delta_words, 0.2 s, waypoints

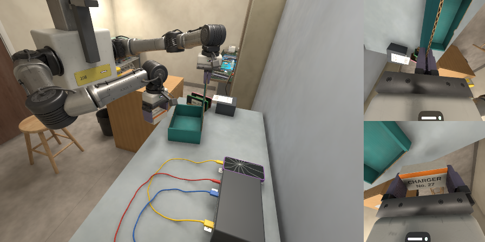R -87 377 592, 0 100 0, -56 0 -83, 85. L 120 263 701, 0 100 0, -99 0 13, 2. Base. Camera 1336, 3 57 82, 100 -5 0

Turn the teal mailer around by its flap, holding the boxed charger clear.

R right 0 close 3 L left 12 near 24 cw 16 close 2 B500500500
